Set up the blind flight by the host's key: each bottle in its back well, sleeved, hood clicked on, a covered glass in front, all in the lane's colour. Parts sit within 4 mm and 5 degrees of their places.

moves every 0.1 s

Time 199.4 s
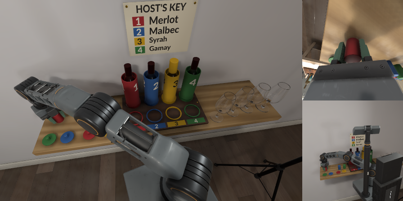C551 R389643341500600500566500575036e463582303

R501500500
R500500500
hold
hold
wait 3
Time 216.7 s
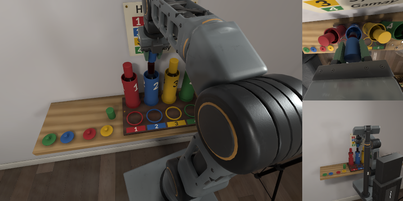C551 R501576365493595530597500524035e528536269

hold
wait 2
R500504501
R500509501
R500511501
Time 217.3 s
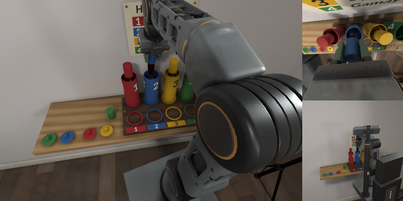C551 R501578365493595530597500524035e528536269

R500509500
R500507500
R499504501
R499502503
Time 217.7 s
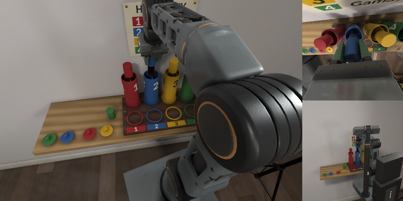C551 R501581366493595530597500524035e528536270

R499501504498500499500
R499500504495500498500
R499501504492500498500
R499502503491500498500
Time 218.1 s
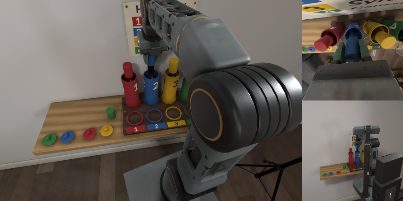C551 R501582367495598521597500524035e526536275

R500503502490500498500
R500504501489500497500
R500506501489500497500
R500505500491500498500
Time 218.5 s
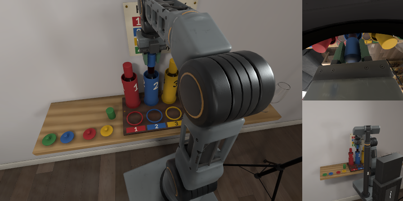C551 R501584368499600504597500524035e524537283

R500503499494500499500
R500501499497500499500
R500501500
hold
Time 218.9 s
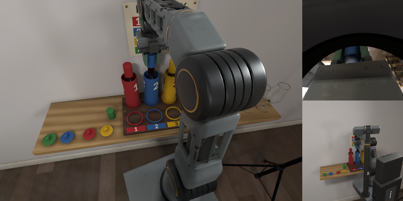C551 R501584367500600500597500524035e523537286

hold
hold
R500504500
R500510500
R500514500
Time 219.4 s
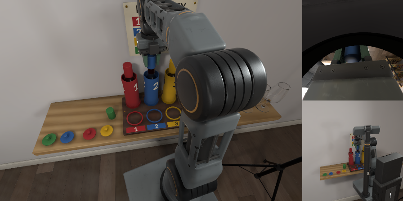C551 R501586367500600500597500524035e523537286

R500516500
R501515500
R501513500
R500511500
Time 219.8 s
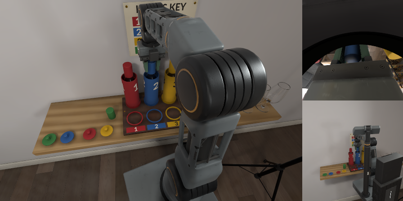C551 R501593367500600500597500524035e523537286

R500509500
R500510500
R500513500
R500516500
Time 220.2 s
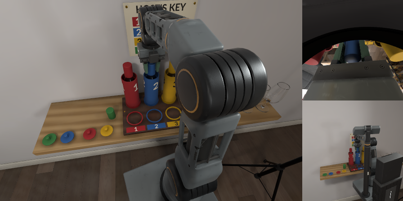C551 R501594368500600501597500524035e523537286

R500517501
R500518501
hold
hold
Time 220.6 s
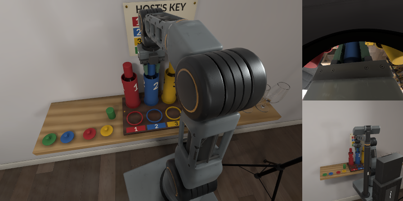C551 R500596368500600501597500524036e523538286

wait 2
R500507500
R500504500
R500500500
R500497500
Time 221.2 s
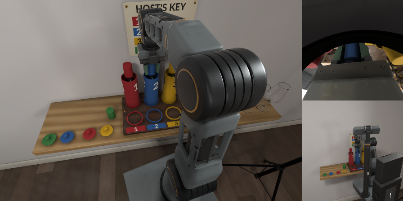C551 R501595367500600501597500524035e523537286

R501496499
hold
R500497500
hold
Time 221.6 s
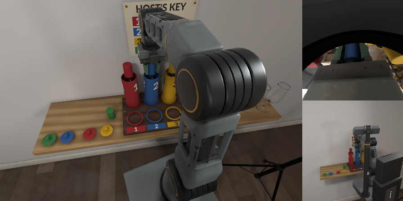C551 R501595367500600500597500524035e523537286

hold
hold
R500499500
R500501500500500500512
R500501500
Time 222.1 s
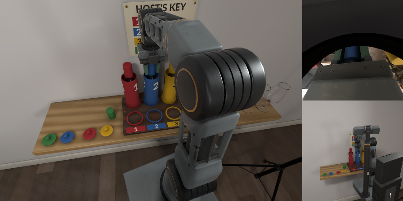C551 R501596367500600500597500524035e523538286

hold
hold
hold
hold
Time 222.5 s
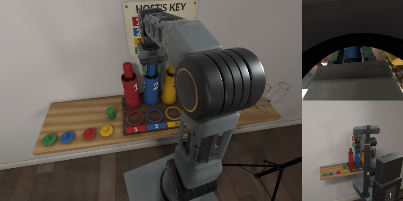C551 R501596367500600500597500524047e523538286

hold
hold
R501494500
R501486500
R500475499
